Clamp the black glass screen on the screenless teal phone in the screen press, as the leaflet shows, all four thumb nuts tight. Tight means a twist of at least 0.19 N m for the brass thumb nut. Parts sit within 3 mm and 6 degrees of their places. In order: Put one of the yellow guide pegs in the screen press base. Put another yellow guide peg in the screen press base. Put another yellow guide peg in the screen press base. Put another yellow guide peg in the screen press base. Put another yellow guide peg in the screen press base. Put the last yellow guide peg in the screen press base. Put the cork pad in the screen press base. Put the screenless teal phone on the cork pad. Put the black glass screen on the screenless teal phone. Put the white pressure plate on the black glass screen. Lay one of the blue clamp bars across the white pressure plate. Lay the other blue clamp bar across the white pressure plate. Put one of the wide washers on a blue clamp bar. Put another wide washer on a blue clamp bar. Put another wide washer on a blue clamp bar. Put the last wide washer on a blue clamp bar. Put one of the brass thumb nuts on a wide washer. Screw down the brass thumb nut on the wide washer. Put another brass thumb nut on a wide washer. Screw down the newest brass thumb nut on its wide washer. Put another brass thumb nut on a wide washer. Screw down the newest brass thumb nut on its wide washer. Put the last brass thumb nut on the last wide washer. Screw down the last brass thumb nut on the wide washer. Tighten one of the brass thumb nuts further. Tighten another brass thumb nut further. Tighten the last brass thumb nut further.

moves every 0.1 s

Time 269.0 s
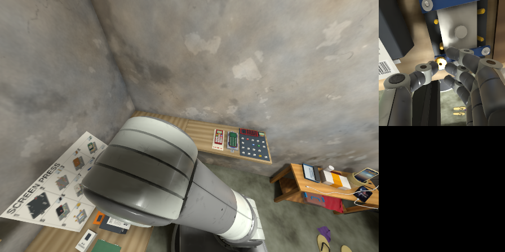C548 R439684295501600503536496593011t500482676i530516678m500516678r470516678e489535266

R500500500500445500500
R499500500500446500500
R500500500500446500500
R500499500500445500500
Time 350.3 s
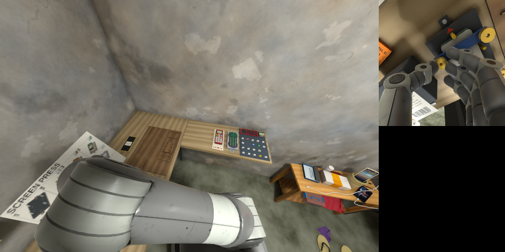C548 R413685301502600503569497573011t500482676i530516678m500516678r470516678e471548259

R500500501500447500500
R500499500500447500500
R500499500500446500500
R500500500500447500500
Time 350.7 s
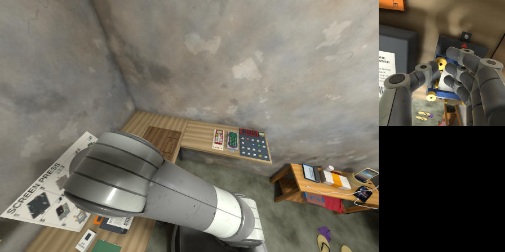C548 R413685301500600504492496600011t500482676i530516678m500516678r470516678e475545268

R500500500500447500500
R500500500500447500500
R500500500499447500500t500501500i500499500r500499500
R500500500499447500500t500505500i500494500m500495500r500494500
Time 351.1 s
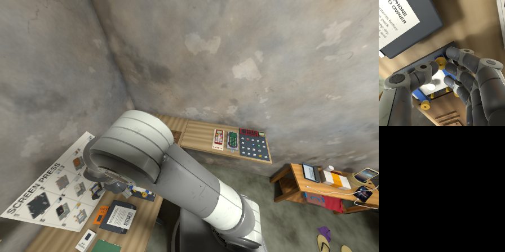C548 R412685301497600502421496561011t500482676i530516678m500516678r470515678e478543277

R500500500500447500500
R500500499500454500500t500505500i500494500r500494500
R500501500500465500500t500505500i500494500m500495500r500495500
R500501500500479500500t500501500i500499500m500499500r500499500
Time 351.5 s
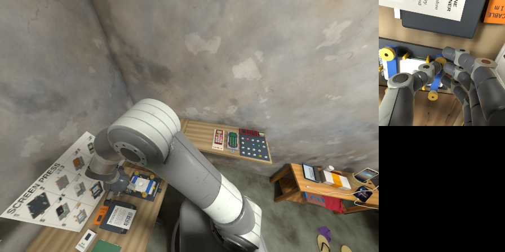C548 R412685300496600501400496502003t500487676i530508679m500513679r470508679e481544286

R500501500500492500500t500503498i500499499m500498499r500499499
Rt500506497i500499498m500496498r500498498
Rt500507496i500498498r500497498
Rm500495498
R500500500500508500500t500507497
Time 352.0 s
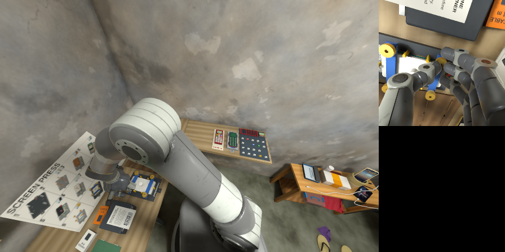C548 R412685300496600500400496499003t500487675i530507676m500513679r470506677e481544287

R500500501500519500500e497499490
R500500501500533500500
R500500501500545500500
R500500501500552500500
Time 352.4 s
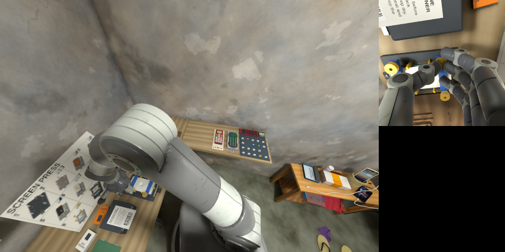C548 R413685301497600501407496536003t500487675i530507676m500514679r470506676e479543281

R500500501500553500500
R500500501500553500500
R500500501500553500500
R500500500500553500500
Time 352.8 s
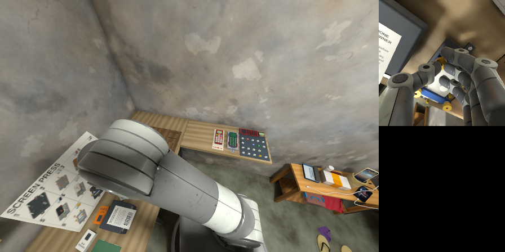C548 R413685301499600503463497593003t500487676i530507676m500513679r470506676e476544272

R501500500501553500500e491505475
R501500500501553500500
R501500500500553500500
R501500501500554500500
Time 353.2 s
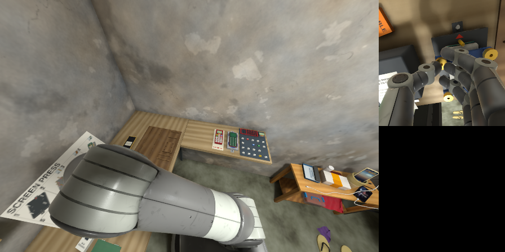C548 R413685301501600503553497585003t500487676i530507676m500514679r470506676e472547263

R501500500500553500500
R501500500500553500500
R501501500500553500500
R501501500500553499500
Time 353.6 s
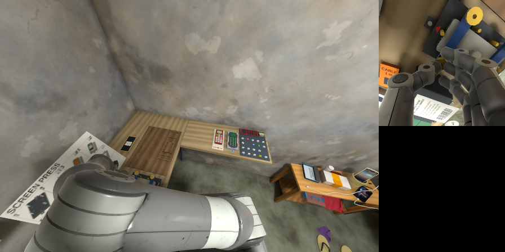C548 R413685301503600500598497518003t500488676i530507676m500514679r470506676e469550254

R501500500500553499500
R500500500500546500500t500505498i500501501m500495498r500501501
R501500499500534500500t500500499i500505501m500498499r500505501
R501500499500513500500t500495500i500508501m500501499r500509501
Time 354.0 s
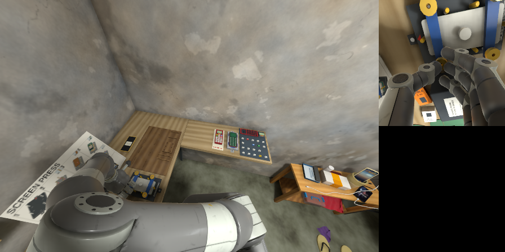C548 R413685300502600498587497451003t500487675i530508677m500514679r470507677e466555247

R500499500500490500500t500494500i500508501m500502499r500509501
R500499501500470500500m500503500e506490517
R501499501501456500500m500502500
R500499500501449500500
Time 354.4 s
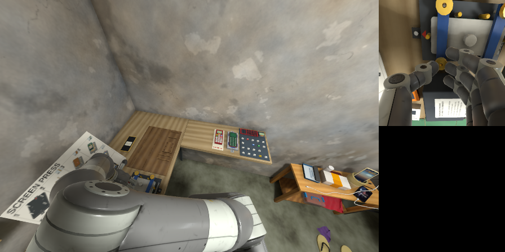C548 R413685301503600500599497488010t500482676i530515678m500516678r470515678e468551252

R500500499500447500500
R500500500500447500500
R500499501500447500500
R500499500500447500500
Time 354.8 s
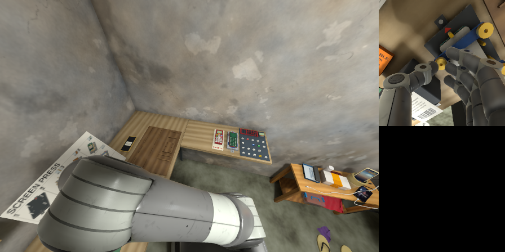C548 R413685301502600502576497565011t500482676i530515678m500516678r470516678e472547261

R500500500500447500500
R500500501500447500500
R500499501500446500500
R500499500500446500500
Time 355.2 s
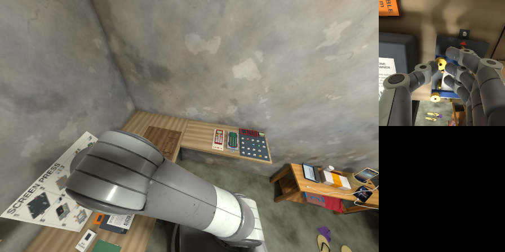C548 R413685301500600504513496599011t500482676i530516678m500516678r470516678e475545270

R500500500500447500500
R500500500500447500500
R500500500500447500500
R500500499500447500500t500504500i500495500m500495500r500495500
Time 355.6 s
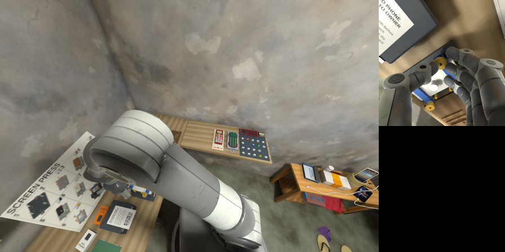C548 R412685301497600503428496569011t500482676i530516678m500516678r470516678e479543279

R500500499499447500500
R500500500499453500500t500504500m500495500r500495500
R500501501500464500500t500504500i500495500m500498500r500495500
Rt500504500i500495500m500501500r500495500
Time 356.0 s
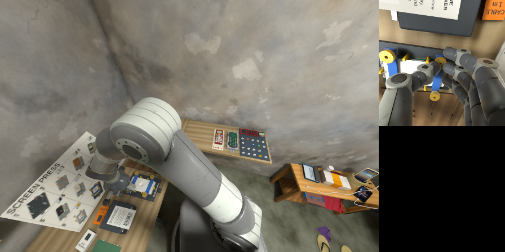C548 R412685301496600500400496505003t500486676i530510678m500512678r470510678e481544287

R500500499500508500500t500504500
R500500500500529500500t500502500
R500501500500544500500t500502499i500500499m500497499r500499499
R500501500500552500500t500504498i500499499m500496499r500498499
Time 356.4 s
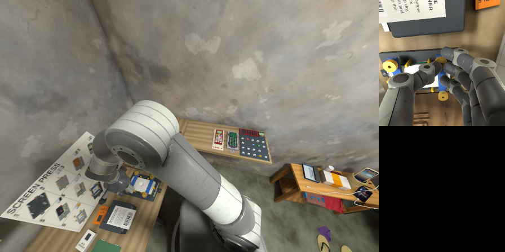C548 R412685301497600502409496541002t500488676i530507678m500513678r470506678e480544283

R500500500500554500500t500506497i500498499m500494499r500498499
R500500500500554500500m500495498r500498499
R500500500500554501500
R500500500500554501500e491503476
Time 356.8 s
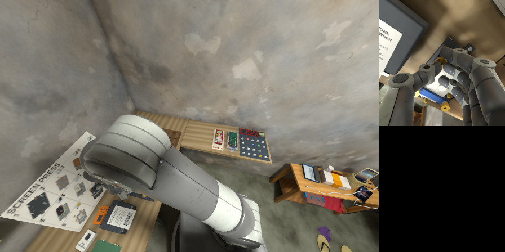C548 R413685301499600503470497595001t500488675i530505677m500512678r470505677e477544274

R500500500500554500500
R499500500500553500500
R500500501500553500500
R500500501500554500500
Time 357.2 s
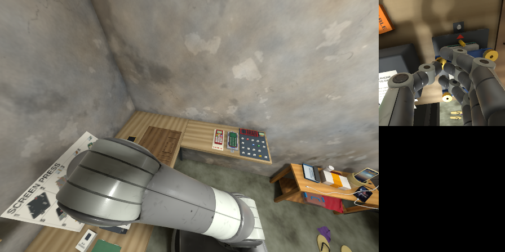C548 R413686301501600502550497586001t500488675i530505677m500513678r470504677e473546265

R500500501500554500500
R500500500501553500500
R500500500501553500500
R501500500500554500500
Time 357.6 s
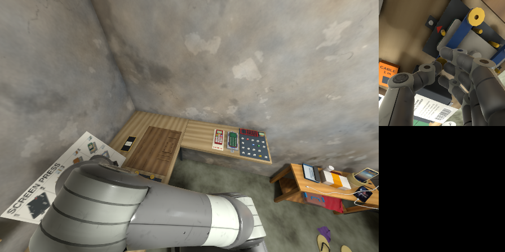C548 R413686300503600501598497521001t500489675i530505677m500513678r470504677e469550256

R501500500499554500500
R501500500500547500500t500504498i500501500m500495498r500501500
R501500500500536499500t500500499i500505501m500498499r500505501
R501500500500516499500t500495500i500510501m500502499r500510501
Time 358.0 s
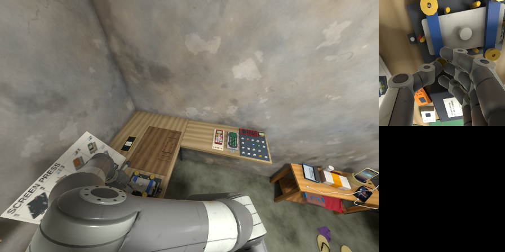C548 R413686300502600498588497452002t500488675i530506677m500513678r470505677e467553250

R501499500500492500500t500494501i500510501m500503500r500511501
R501498501500471500500t500494501
R500499501500456500500
R499500500501448500500
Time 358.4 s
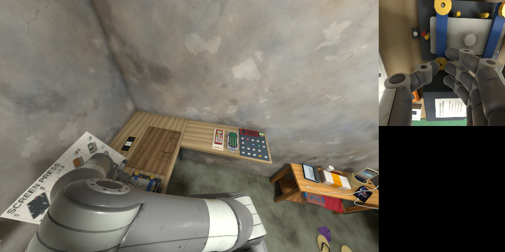C548 R413685301503600499599497487010t500482676i530515678m500515678r470516678e468551253

R500500500500446500500
R501499500500446500500
R500499501500446500500
R500500500500447500500
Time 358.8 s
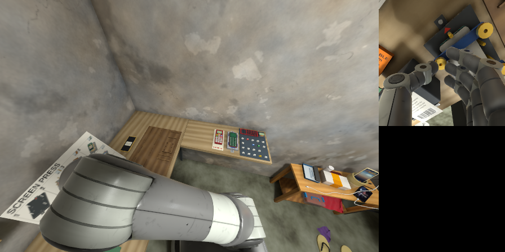C548 R413685301503600502576496565011t500482676i530516678m500516678r470516678e471547262

R500500500500447500500
R500499500500447500500
R500499500500447500500
R500500500500447500500
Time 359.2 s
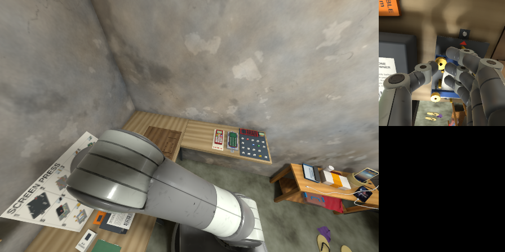C548 R413685301500600504503496600011t500482676i530516678m500516678r470516678e475545270

R500500500499447500500
R500500500499446500500
R500500500500447500500
R500500500500447500500t500505500i500495500m500495500r500496500
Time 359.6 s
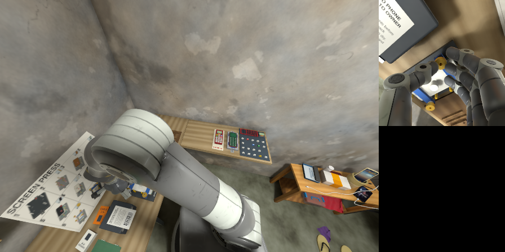C548 R413685301497600503428496569011t500482676i530516678m500516678r470516678e479544279

R500500500500447500500
R500500500500453500500t500505500i500495500m500495500r500496500e506502516
R500501500500464500500t500505500i500495500m500498500r500495500
R500501499499477500500t500505500i500495500m500499499
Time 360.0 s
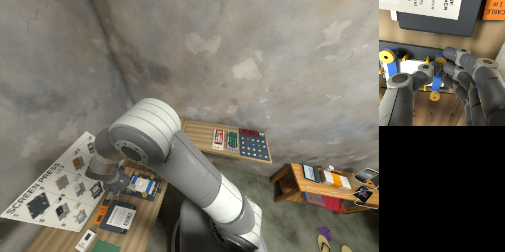C548 R412685301496600501400496505003t500486676i530510678m500513679r470512678e481544287

R500500500499491500500t500500499r500495500
Rt500502499i500500499m500497499r500500499
Rt500504498i500500499m500495498r500500499
R500501500500500500500t500508497i500499499m500494498r500499499
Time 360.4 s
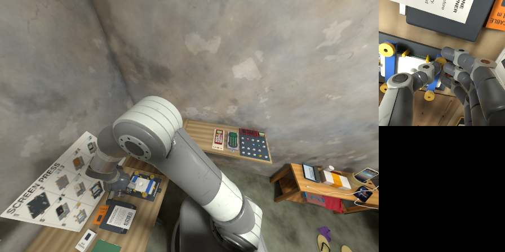C548 R412685301496600500400496497003t500487676i530508677m500513679r470509677e482544289

Ri500498499
Rm500493498
R500501500500507500500
R500501500500518500500
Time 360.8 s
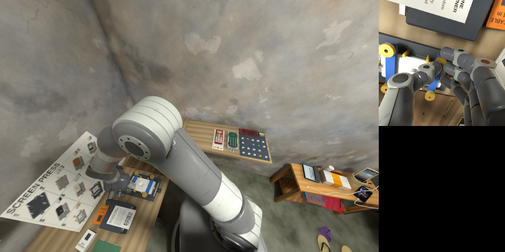C548 R412685300496600500400496501002t500487676i530506677m500513679r470508677e481544288

R500501500500531500500t500508497
R500501501500544500500
R500501501500552500500
R500501501500554500500
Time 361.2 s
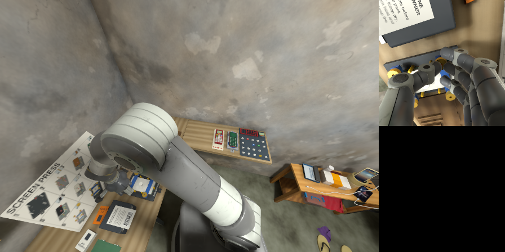C548 R412685301497600502419497558002t500487676i530506676m500513679r470508677e479544281

R500501501500554500500
R500501500500554500500
R500501500500554500500
R500501500500554500500e490504475
